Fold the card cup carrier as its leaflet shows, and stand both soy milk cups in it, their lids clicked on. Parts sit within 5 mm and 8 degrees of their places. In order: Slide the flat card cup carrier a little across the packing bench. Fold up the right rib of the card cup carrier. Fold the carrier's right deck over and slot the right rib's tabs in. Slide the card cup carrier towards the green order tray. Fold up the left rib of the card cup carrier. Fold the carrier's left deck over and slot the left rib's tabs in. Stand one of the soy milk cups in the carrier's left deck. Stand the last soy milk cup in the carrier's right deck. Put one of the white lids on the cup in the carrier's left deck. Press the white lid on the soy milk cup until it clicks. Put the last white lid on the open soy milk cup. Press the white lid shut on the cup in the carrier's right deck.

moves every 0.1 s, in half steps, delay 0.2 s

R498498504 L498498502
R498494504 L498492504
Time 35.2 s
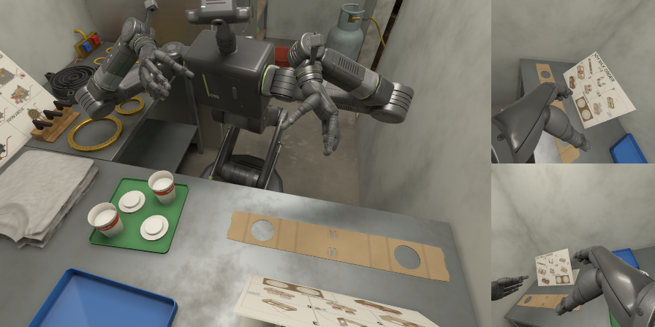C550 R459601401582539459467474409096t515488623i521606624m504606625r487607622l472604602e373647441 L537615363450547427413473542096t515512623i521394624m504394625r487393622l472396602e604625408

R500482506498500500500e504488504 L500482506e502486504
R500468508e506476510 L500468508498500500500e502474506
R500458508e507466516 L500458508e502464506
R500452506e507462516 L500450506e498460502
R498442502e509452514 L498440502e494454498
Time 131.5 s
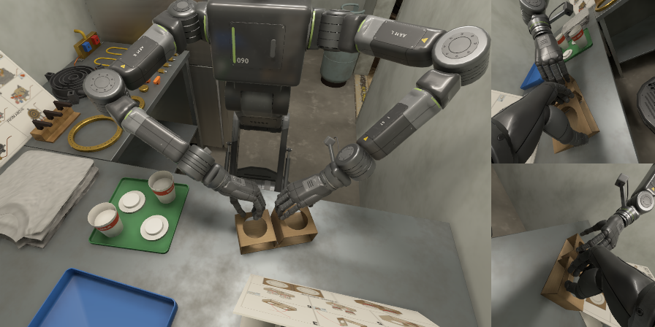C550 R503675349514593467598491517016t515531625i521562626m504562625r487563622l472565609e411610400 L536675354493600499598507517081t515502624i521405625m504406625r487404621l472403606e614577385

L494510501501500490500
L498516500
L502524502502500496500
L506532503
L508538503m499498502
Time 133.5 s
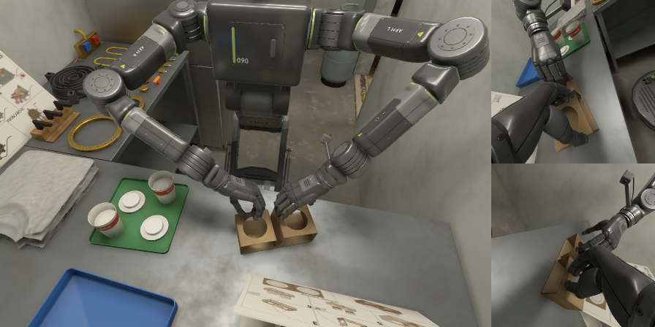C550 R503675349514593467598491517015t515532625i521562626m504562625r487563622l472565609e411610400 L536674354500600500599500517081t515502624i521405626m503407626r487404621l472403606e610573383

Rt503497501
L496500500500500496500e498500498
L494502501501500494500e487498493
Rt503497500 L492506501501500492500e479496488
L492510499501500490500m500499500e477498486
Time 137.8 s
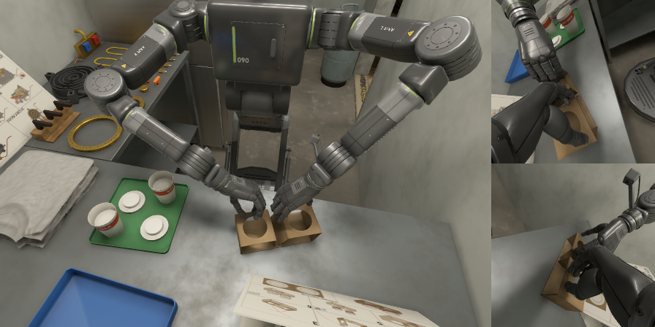C550 R503675349514593467598491517017t514530624i521562626m504562625r487563622l472565609e412610400 L536678354515599502597485517075t515502624i521405626m504418623r487404621l472403606e601572379

L498488500m500499500
L500476502i500501500m501504500
L500470502
L500468502
Rt503497501 L498472500m500501500
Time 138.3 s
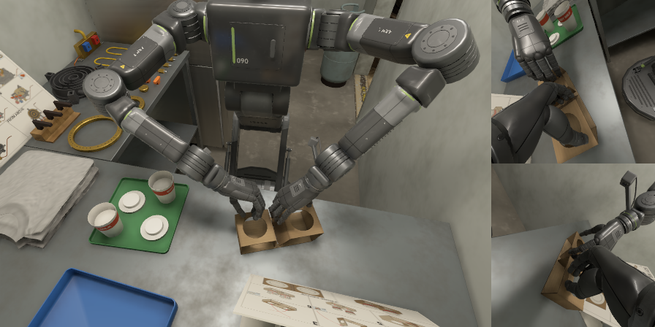C550 R503675349514593467598491517015t515532624i521562626m504562625r487563622l472565609e411610400 L536677354516599503597483517083t515502624i521405626m504403625r487404621l472403606e600570379

L498482500m500501500
L500490500
Rt503496501
L500498502
hold
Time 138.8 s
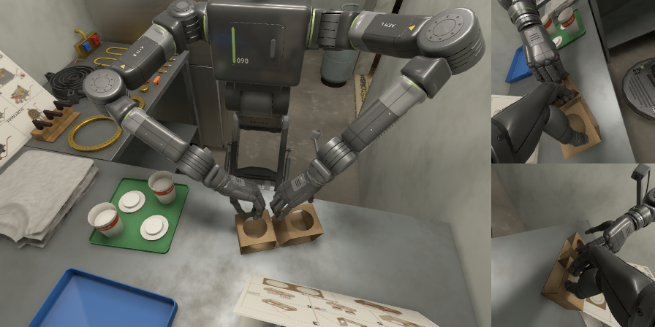C550 R503675349514593467598491517015t515532624i521562626m504562625r487563622l472565609e411610400 L535672354517599503597483517082t515502624i521405626m504404625r487404621l472403606e602568381

Lt500499500i500501500m500501500r500501500l500501500
L504500502501500506500t500496500r500502500l500502501
L510500503499498512500t500499500r500501500l500499499
L521502506496498522500t500496500i500502500m500502500r500502500l500501501e580558532
L527502509493500533500t499500500r500501500e610594555
Re500508502 L535508511492500537500i500501500e616612575
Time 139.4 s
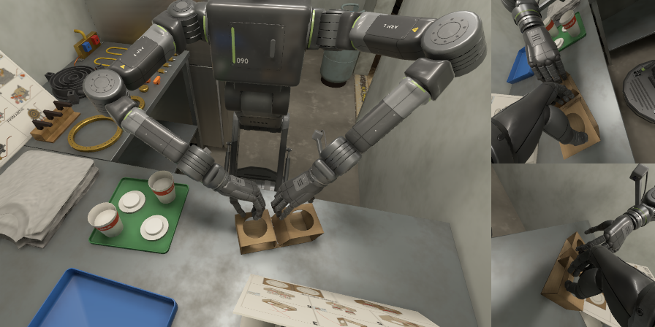C550 R503675349514593467598491517015t515532624i521562626m504562625r487563622l472565609e411610400 L537672355510599503598489517079t515499624i521406625m504405625r487406621l473405607e611574384

L537510508492498537500t500501500e595606581
L527514505493498527500
L512522503496498517500
L498522500
L496518498
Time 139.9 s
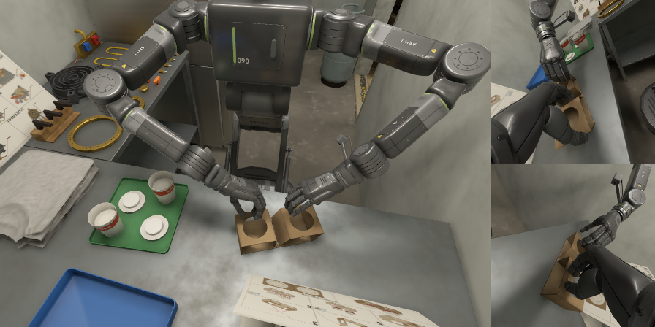C550 R503675349514593467598491517017t514530625i521562626m504562625r487563622l472565609e411610400 L544675356481598496597519518077t515499624i521407625m504407625r487406621l472406607e631596400

L496510498
Rt503497501
L498498502
hold
hold
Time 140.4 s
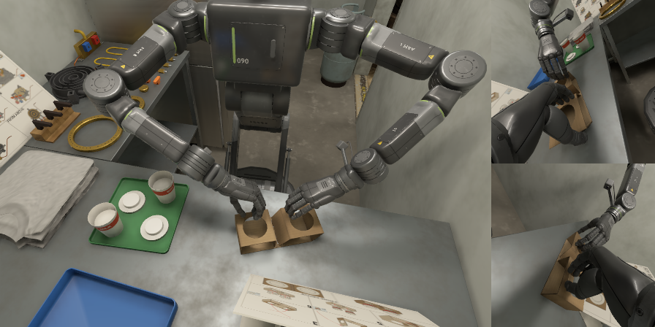C550 R503675349514593467598491517016t515531625i521562626m504562625r487563622l472565609e411610400 L543679356480598496596521518077t515499624i521407625m504407625r487406621l472406607e630598399

hold
hold
L496498500
hold
Rt503498501
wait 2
L498502500
L496504498
Rt503497500 L492506499500500502500
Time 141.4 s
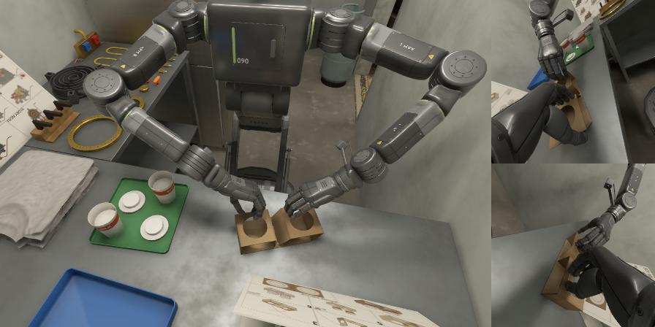C550 R503675349514593467598491517016t515532625i521562626m504562625r487563622l472565609e411610400 L543679356480598496596521518077t515499624i521407625m504407625r487406621l472406607e630598399

L490506499
L488502499500500500500
L486496497500500498500
Rt503498501 L482492498
L480490498500500498500t500495501
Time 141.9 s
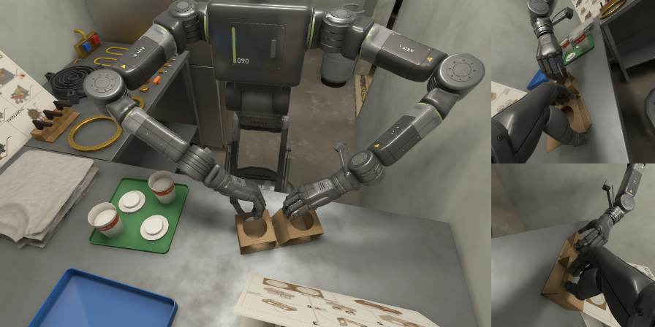C550 R503675349514593467598491517016t515531624i521562626m504562625r487563622l472565609e411610400 L541680356480598496596521518081t515503624i521407625m504407625r487406621l472406607e629599397

L478490498500500496500t500493501
Rt504501500 L478490496500500496500t500491501
Rt504503500 L481494496t500489501
Rt505505500 L484494498500502498500t500488501
Rt505507499i500501500 Lt500487501
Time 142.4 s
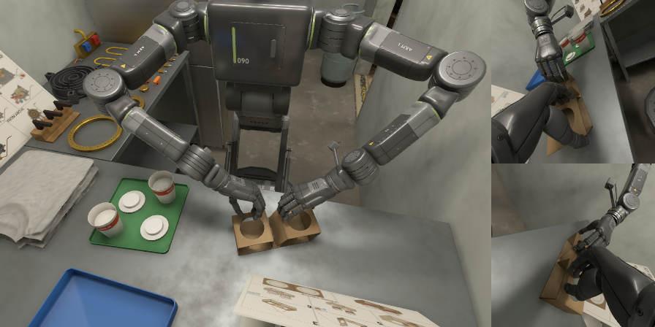C550 R502675349514593467598492517021t513526625i521561625m504562625r487563622l472565609e411610400 L537679355482598496597518518083t515505624i521407625m504407625r487406621l472406607e625595393

Rt506509499 L490494499500500500500t500490501r500502500l500501501
Rt506511498 Lt500489501i500503500m500502500r500506500l500505502
Rt507512498 Lt500485502i500505501m500503500
Rt507513498 Lt500484502i500505501m500503500
Rt507514497 L494496499t500486502i500502500
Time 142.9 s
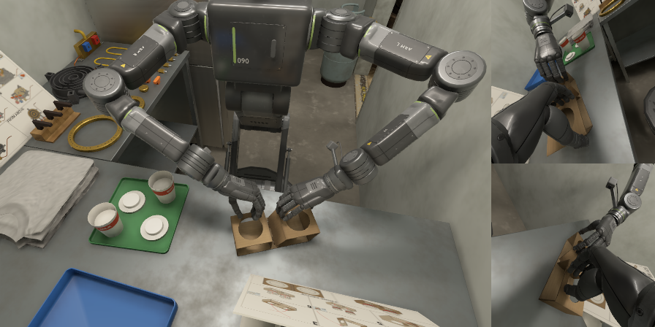C550 R502675349513593467598492517022t513525625i521562625m504562625r487563622l472565609e411610400 L537679355483598497597517518081t515505624i521410626m504408625r488411621l473410609e625595393

Rt508515497 L496496500
Rt508516497 L500494502t500485502i500501500
R501510506 L504492502t500487501
R499506506i501503501 L508488501t500490501i500499500
R498498504t503501499i501504501 L510484503t500494501i500498500m500499500
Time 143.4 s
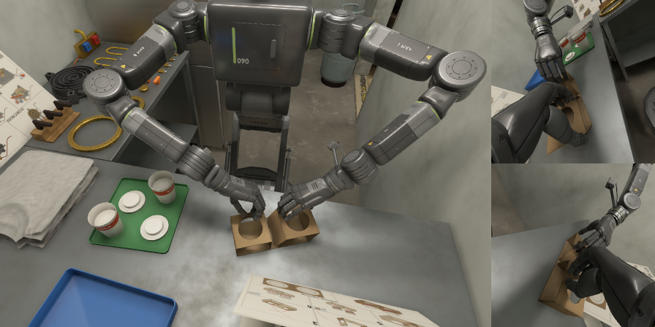C550 R503675349514593467598491517007t517539623i521560625m504562625r487563622l472565609e411610400 L538679355483598497597518518074t515500625i521412626m504410625r488412621l473410609e626595394

R498486504502498498500t501498500 L510478503t500498500
R500474500504498496500t498495501i500505501 L508474503500500500500t500503499i500496499m500497500r500494500l500495498
R504474496511498487500t496493502i500501500 L504472502500500504500m500498500
R507482491518494480500t496493502i500499500 L502470498499500508500r500496500
R509494487523492472500 L501476492497500512500i500499500
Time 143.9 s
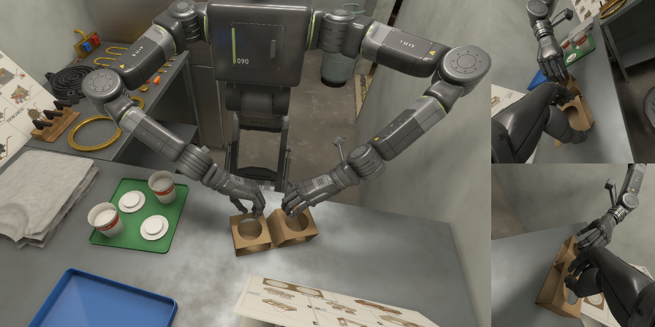C550 R503671349519594472597486518012t518536623i521564625m504562625r487563622l472565609e411611400 L540673355481598496596519518075t515498624i521408625m504408625r487408622l473408608e629593397

R511496485527492467500 L499478486496500519500
R511500485529492467500e540550496 L496482482496500522500
R513500485527492467500e549542491 L496484480496500524500
R513502487525492467500e557540490 L496486480494502525500
R511504487525492469500 L496486480494500525500
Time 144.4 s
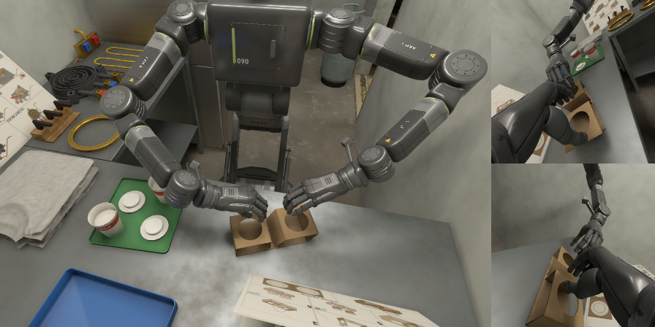C550 R507670345546589497587455518016t516532625i521563625m504562625r487563622l472565609e420625400 L539668351465593494592536517077t515499624i521407625m504407625r487407622l473407608e632601402

R507512491518494478500 L496488484496500522500
R504520496511496489500 L497490488496500519500
R500518500504500496500 L495492494497500510500
R498512502e512516503 L496494498498500504500
R496504502500500500500e508512503
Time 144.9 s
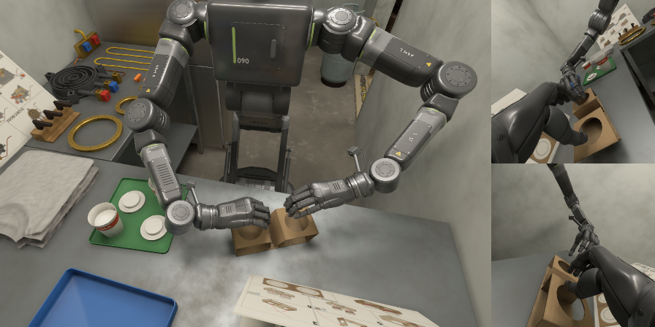C550 R510674343561579511577438514016t516532625i521563625m504562625r487563622l472565609e432631398 L538665346449585491584552515077t515499624i521407625m504407625r487407622l473407608e632608404

L498498502
hold
hold
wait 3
L498498504
hold
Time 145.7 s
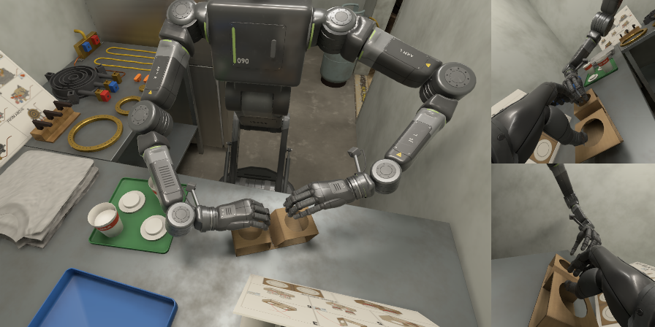C550 R510674343561579511577438514016t516532625i521563625m504562625r487563622l472565609e433633399 L538665346448585490584553515077t515499624i521407625m504407625r487407622l473407608e632608404

hold
hold
L496500502500500504500t500493500i500506500m500506500r500506500l500506501
L496502502499500506500t500488500i500512500m500511500r500511500l500512501
R498500502 L494508503497498510500t500487500i500512500m500512500r500512500l499512501
L492512503497498514500t500488500i500512500m500512500r500512500l499508499
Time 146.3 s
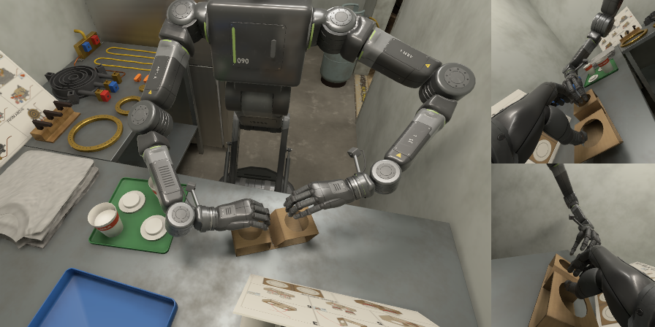C550 R510674343561579511577438514016t516532625i521563625m504562625r487563622l472565609e433633399 L538665346446584490582555515064t515493624i521413625m504413625r487413622l473415610e632610405

R498500502 L490512503498498516500t500490500i500512500m500512500r500512500l499508499
R496502502 L490512503497498514500t500491500i500512500m500512500r500512500l500509500
R496502502500498500500 L490514503497496512500t500492500i500505500m500505500r500505500l500505500
R496502502 L490514503497498512500t500498500i500503500m500504500r500503500l500503500
R496502502 L492512501497500510500t500497500
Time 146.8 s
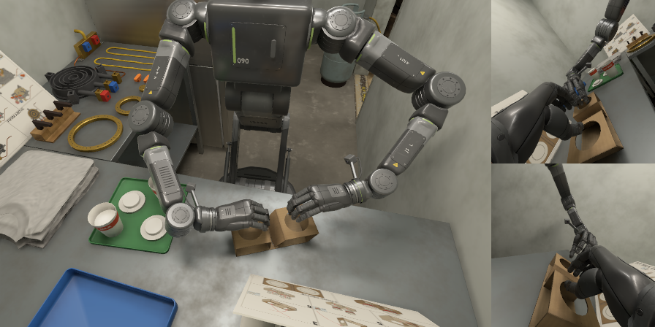C550 R509675343561579512577438515016t516532625i521563625m504562625r487563622l472565609e434633399 L536669347436576487574565516031t515477624i521431625m504431625r487431622l473429609e631617407

R496504502 L492512501499500506500t500495499i500504499m500502499
R496504502500498500500 L490512501498500504500t500499500i500501500m500501500r500501500
R496504502 L492512501498500504500t500496500i500502500m500501500
R496504502 L492512501t500501500i500499500m500499500
R498504502 L490514501t500501500i500499500m500499500
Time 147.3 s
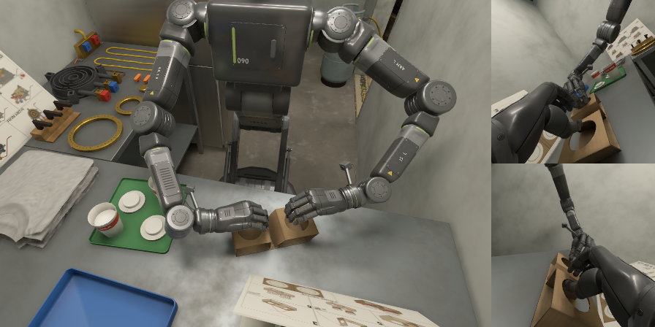C550 R509677343560579512577438515016t516532625i521563625m504562625r487563622l472565609e435633398 L534672346431571486569570514024t515473624i521434625m504433625r488432622l472430609e629623407

R498504502 L488514501
R498502502 L486514499
R498502502 L486514499
R498502502 L488514499
R498504502 L488512499
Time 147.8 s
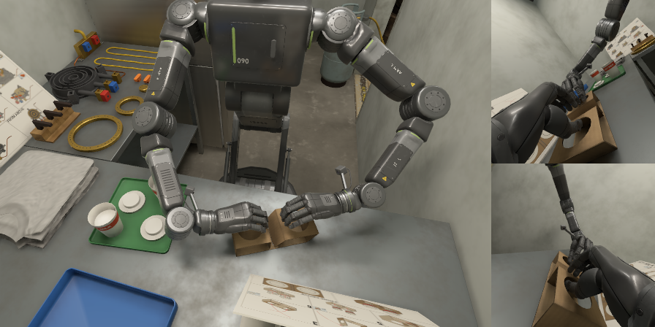C550 R509678343560579513577438515016t516532625i521563625m504562625r487563622l472565609e436634398 L531677346431571486569571514026t515474624i521433625m504433625r488432622l472430609e626626405

R498504502 L486512499
R498504502 L486514499
R498504502 L486512499
R500506502 L486512499
L486512499
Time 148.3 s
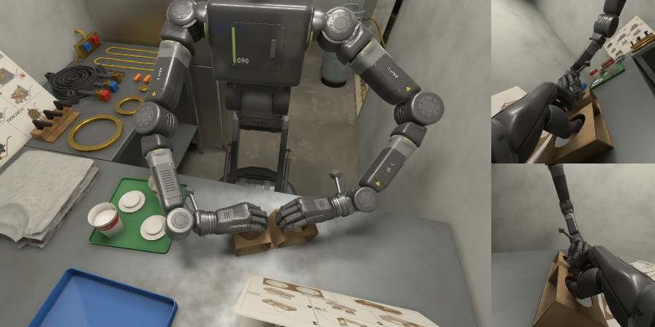C550 R509679343561578512577438516016t516532625i521563625m504563625r487563622l472565609e436634398 L527681345431571486569571514026t515474624i521433625m504433625r488432622l472430609e623629404

Rm500498501 L486512499
R498506502 L486510497
L490508499
R500508502 L492504501
hold
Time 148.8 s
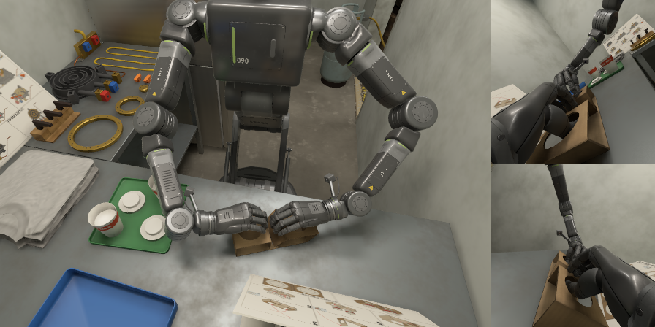C550 R508679343561578512577438516016t516532625i521563625m504563625r487563622l472565609e437634398 L524684344431571486569571514026t515474624i521433625m504433625r488432622l472430609e620632402

hold
Rm500497500 L500498500
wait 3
L500498500
hold
hold
Rm500497500
hold
Rm499496500
Lt500496500i500504500m500505500r500505500l500505500
hold
Lt500496500i500504500m500505500r500505500l500505500
